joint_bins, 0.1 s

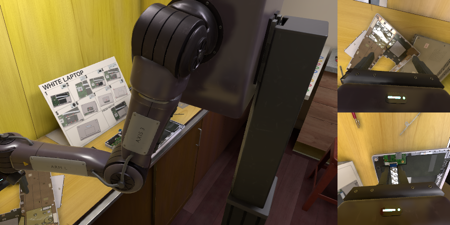R joints 4 -3 16 78 25 -80 53, 437 -334 785, 0 0 -100, -100 8 0, 24. L joints 11 4 20 81 -1 -93 -19, 486 377 870, 0 0 -100, 0 100 0, 110. Torso joints 871. Base. Camera -117 596 1501, 38 -76 -54, -88 -47 5

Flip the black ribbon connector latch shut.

127 129 127 131 129 126 128 55 128 128 128 128 128 128 128 255 128 128 128 128
